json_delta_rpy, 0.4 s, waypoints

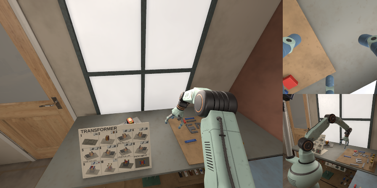R 567 -139 100, -4 23 -97, 81 57 10, 108, tips 0 -62 147, 53 31 147, -54 31 146. Base. Camera 57 199 734, 84 -11 -53, -13 -99 0

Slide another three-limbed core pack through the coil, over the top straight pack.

{"arm": {"position": {"x": -20.3, "y": -150.5, "z": -25.9}, "rotation": {"roll": -1.0, "pitch": -0.4, "yaw": -3.1}, "grip": 0.77, "thumb": {"thumb_x": 0.0, "thumb_y": 0.0, "thumb_z": -0.3}, "index": {"index_x": -0.3, "index_y": -0.2, "index_z": 0.3}, "middle": {"middle_x": -0.3, "middle_y": 0.1, "middle_z": 0.1}}, "base": {"forward": 0.0, "left": 0.1, "turn_left": 0.0}}
